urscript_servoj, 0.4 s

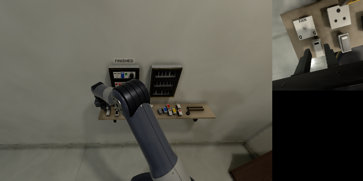R joints -39 50 62 -8 61 43, 534 352 859, 17 -1 -99, -1 -100 1, 31. Torso joints 423. Base. Camera 26 153 1459, 77 -1 -64, -2 -100 0
servoj([-0.6815, 0.8794, 1.0755, -0.1322, 1.0658, 0.7428])
rq_move(183)
set_torso([0.423])
set_base([0.000, 0.000, 0.0000])

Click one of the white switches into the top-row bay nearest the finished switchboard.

servoj([-0.6837, 0.8999, 1.0982, -0.1431, 1.0211, 0.7624])
